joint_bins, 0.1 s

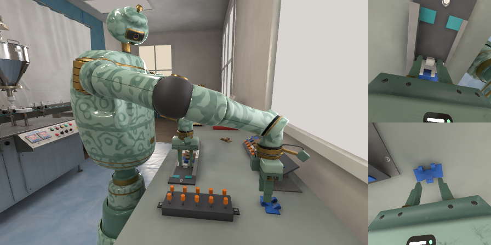R joints 86 31 -100 64 113 -85 -119, 579 -250 42, 1 1 -100, -4 -100 -1, 42. L joints 84 2 -109 104 99 -89 41, 311 -43 25, -1 1 -100, -100 1 1, 36. Torso joints 363. Base. Camera 403 -741 365, -13 97 -21, 99 13 -2

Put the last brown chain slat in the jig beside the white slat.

128 128 128 128 128 128 128 96 129 129 128 129 129 128 129 96 128 128 128 128
